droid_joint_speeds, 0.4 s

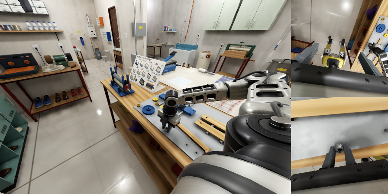R joints 73 89 -97 123 76 -70 127, 303 -375 35, 0 0 -100, -100 0 0, 24. L joints 151 -5 -127 42 -22 114 -139, 403 16 531, 0 0 -100, 0 -100 0, 110. Torso joints 462. Base. Head -40 34. Camera 108 -57 493, 63 -53 -56, -64 -77 0

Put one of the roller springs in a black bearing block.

[0.02, 0.01, 0.02, 0.02, 0.02, -0.03, 0.00, 0.85, 0.00, 0.00, 0.00, 0.00, 0.00, 0.00, 0.00, 0.00, 0.000, 0.000, 0.000, 0.000, 0.00, 0.00]
